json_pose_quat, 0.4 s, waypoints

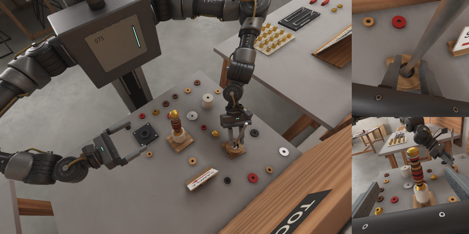R 477 -146 250, -1 99 -14, 100 1 0, 110. L 669 181 81, 62 -35 -71, -49 -87 0, 30. Base. Camera 788 -123 756, -48 22 -85, 57 81 -11
{"right": {"position": [0.477, -0.146, 0.250], "rotation": [0.464, -0.532, -0.537, -0.462], "gripper": 0.110}, "left": {"position": [0.669, 0.181, 0.081], "rotation": [0.097, 0.894, -0.234, 0.370], "gripper": 0.030}, "base": [0.000, 0.000, 0.000]}

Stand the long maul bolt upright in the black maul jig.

{"left": {"rotation": [0.098, 0.894, -0.234, 0.370], "gripper": 0.000}}
